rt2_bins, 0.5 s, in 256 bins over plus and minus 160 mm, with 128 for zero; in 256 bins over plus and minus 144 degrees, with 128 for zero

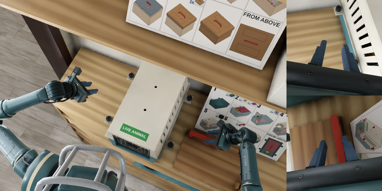R 509 -297 972, -1 57 -82, 100 1 0, 34. L 452 256 1141, 59 -27 -76, -42 -91 0, 34. Base. Camera 54 -166 2248, 37 17 -91, 40 -91 0

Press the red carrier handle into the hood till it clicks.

0 128 128 118 128 128 128 175 128 128 128 128 128 128 175 128 128 128
